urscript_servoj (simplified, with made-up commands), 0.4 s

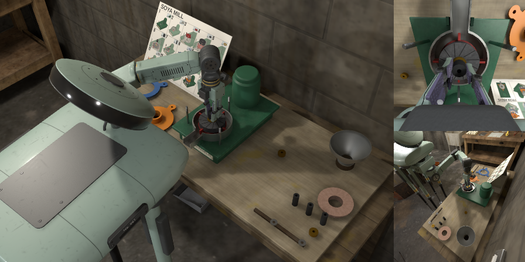R joints -71 105 71 116 68 100 -44, 624 65 161, 0 0 -100, 10 99 0, 27. Torso joints 588. Base. Camera -303 -647 1285, 53 45 -72, 61 -79 -5
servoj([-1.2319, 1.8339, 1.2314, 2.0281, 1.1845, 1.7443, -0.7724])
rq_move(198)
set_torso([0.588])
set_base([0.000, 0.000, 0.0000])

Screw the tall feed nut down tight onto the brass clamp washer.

servoj([-1.2321, 1.8289, 1.2272, 2.0291, 1.1842, 1.7487, 0.1817])
rq_move(255)
set_base([0.000, 0.000, 0.0002])
